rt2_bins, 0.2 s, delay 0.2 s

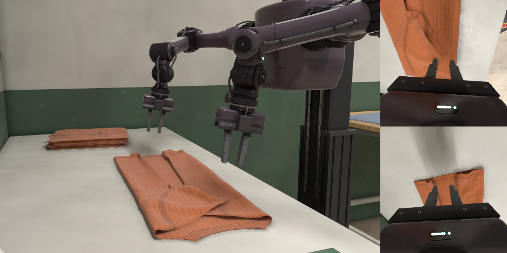R 460 -258 108, 17 -3 -98, -97 17 -17, 30. L 395 260 113, 17 -3 -98, -97 17 -18, 30. Base. Camera 793 1048 341, -34 -93 -16, -94 34 0

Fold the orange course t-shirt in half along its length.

0 128 127 128 128 128 128 186 128 128 128 128 128 128 186 126 107 136
